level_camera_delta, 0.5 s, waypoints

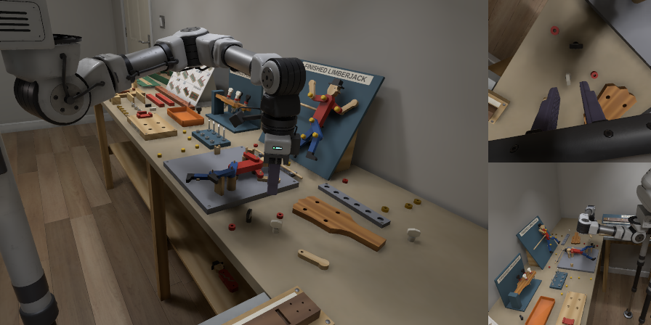R 77 323 585, 0 100 0, 8 0 100, 30. Base. Camera 440, 2 43 90, 100 -5 0

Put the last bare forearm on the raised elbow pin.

R571555410500562499500 B500500500
